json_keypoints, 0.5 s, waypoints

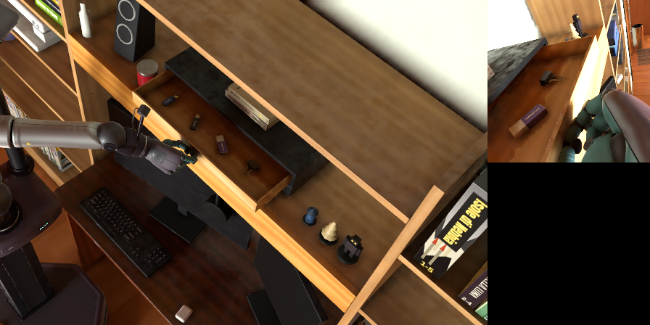R 435 458 1573, 0 82 -57, 100 0 0, 0, tips 18 35 106, 19 56 107, 6 44 63, -10 41 57, -22 41 52. Camera 1120 -204 2909, -34 46 -82, 70 71 10
{"arm": {"points": [434.5, 359.0, 1641.3, 424.9, 457.6, 1572.9, 444.9, 457.5, 1572.8], "thumb": [18.0, 35.5, 105.7], "index": [18.7, 55.8, 107.2], "middle": [6.4, 44.2, 63.4], "ring": [-9.7, 41.3, 56.9], "little": [-21.7, 41.1, 51.6]}}

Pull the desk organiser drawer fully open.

{"arm": {"points": [434.7, 338.4, 1640.1, 423.5, 436.2, 1570.9, 443.5, 436.4, 1570.8], "thumb": [18.5, 44.5, 101.2], "index": [20.6, 46.3, 102.6], "ring": [-10.7, 43.1, 55.6], "little": [-21.3, 40.7, 52.0]}}
